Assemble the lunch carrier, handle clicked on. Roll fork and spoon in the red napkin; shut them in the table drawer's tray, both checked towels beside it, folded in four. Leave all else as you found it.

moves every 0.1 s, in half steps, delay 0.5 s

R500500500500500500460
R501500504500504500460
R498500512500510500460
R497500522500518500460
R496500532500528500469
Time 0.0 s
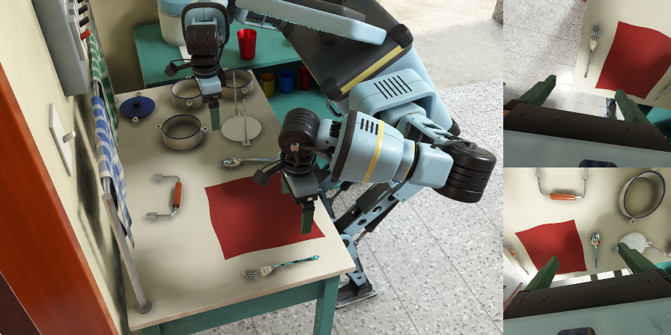C544 R461702505500600500471500596110e468661580 L512706423500600500472500596110e587666411

R497500537500532500500
R497500537500532500500
R497500537500530500500
R497500539500532500500
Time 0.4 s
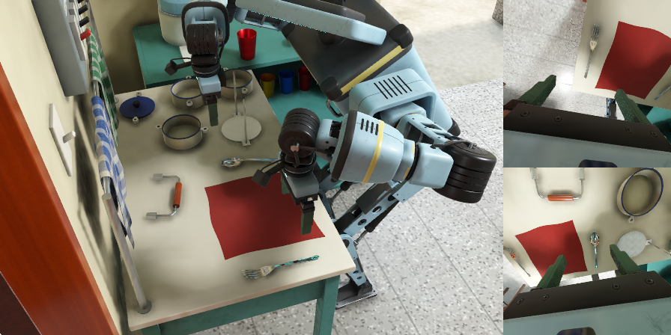C544 R461703507500600500476500597074e468661581 L512706423500600500472500596110e587666411

R497500539500532500500
R497500537501532498500
R498500535501530498500
R497498537500530500500e501488538
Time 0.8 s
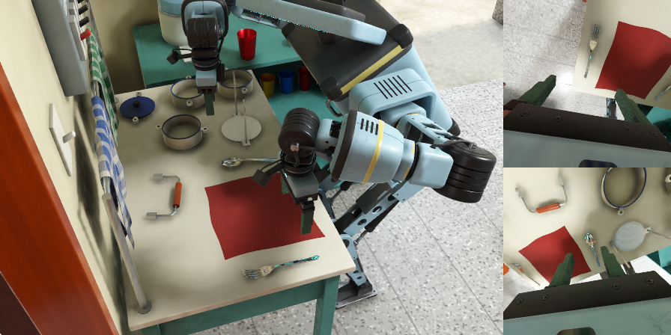C544 R460703514500600500500500600051e466660589 L512706423500600500472500596110e587666411

R497498539500532500500e503486539
R497500537500532500500
R497502537500532500500
R497500537500532500500
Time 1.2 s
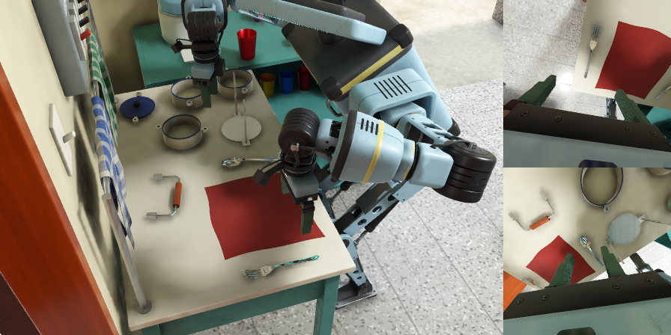C544 R460703523500600500524500597051e464658598 L512706423500600500472500596110e587666411

R497498537500532500500
R497500537500530500500
R497500537500530500500
R497500537500532500500
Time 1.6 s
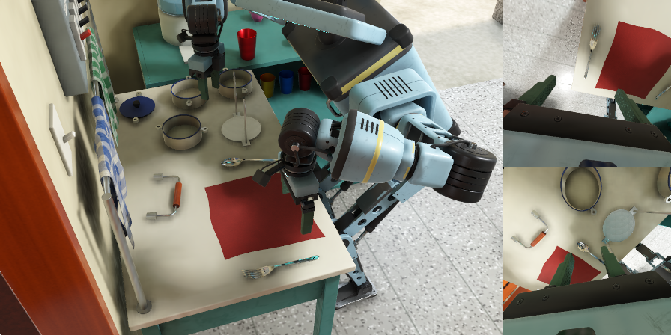C544 R459703531500600500546500589051e465656606 L512706423500600500472500596110e587666411

R497500537501532498500
R497500537501530498500e500510534
R495500538500530500500e500512534
R495500538500532500500e504506535
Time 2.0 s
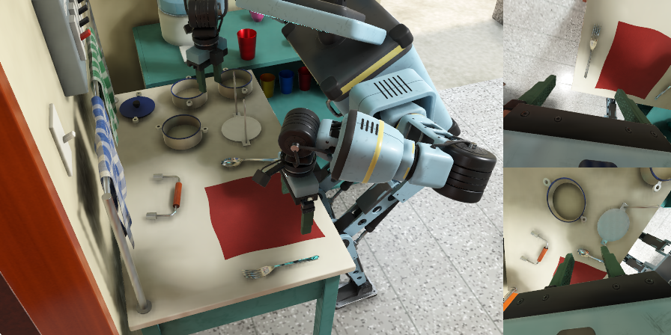C544 R459703539500600500566500575051e465656614 L512706423500600500472500596110e587666411

R497498537500532500500
R497500537500532500500
R498500533500528500500
R499500525500520500500
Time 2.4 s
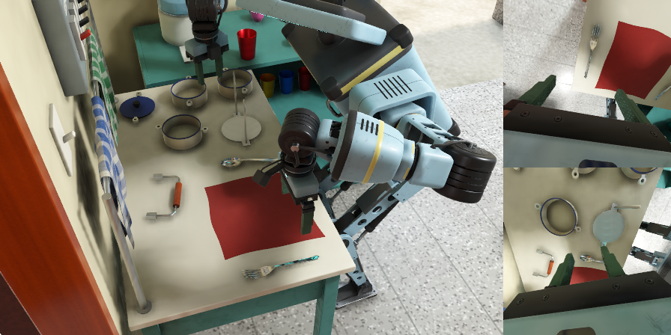C544 R458702547500600500582500558051e466656622 L512706423500600500472500596110e587666411

R498500514502512501500
R499500504
hold
hold
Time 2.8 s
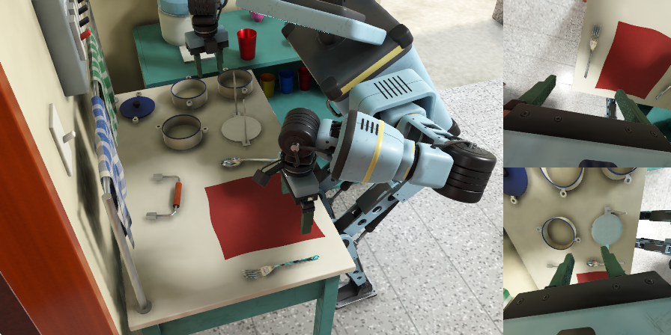C544 R458702554500600499592500539051e467657630 L512706423500600500472500596110e587666412

R499502502500500500485
R488506511
R474510523
R459518538
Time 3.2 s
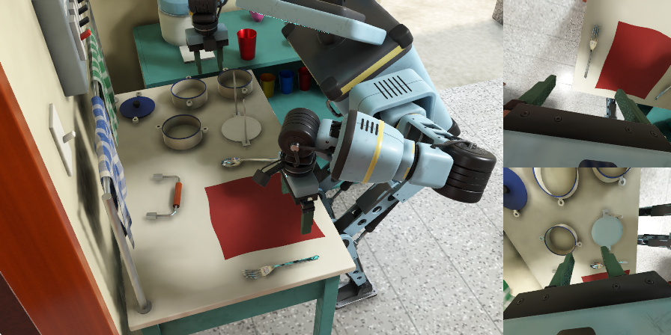C544 R457702558500600500596500529051e468657633 L512706423500600500472500596110e587666412

R447524549
R444524554e505524539
R444524554e505524537
R444524552e505524533
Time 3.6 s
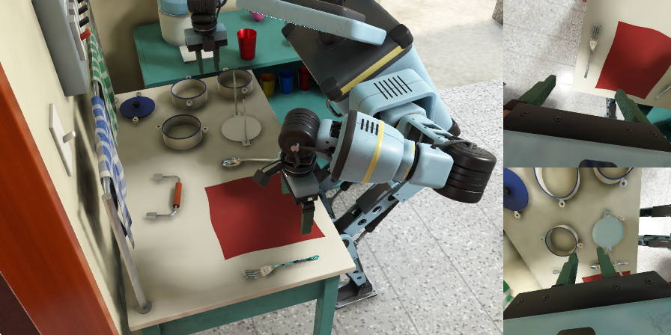C544 R456703559500600500596500529036e468658634 L512706423500600500472500596110e587666412

R444526552e504524528
R445526550e505520525
R445530550500500500500
R451536546500502500500
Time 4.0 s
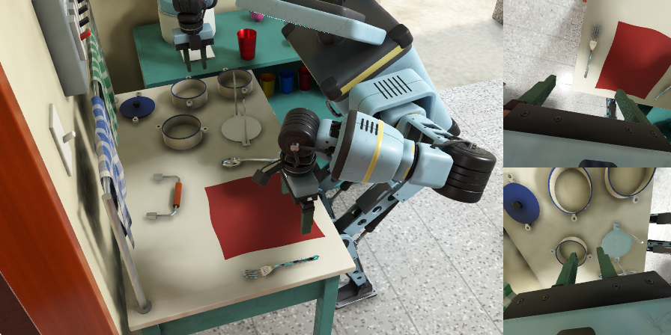C544 R445708570500600500596500529036e469663641 L512706423500600500472500596110e587666412

R456544543500506500500
R461552538500510500500
R467560534500514500500
R470566530500516500500
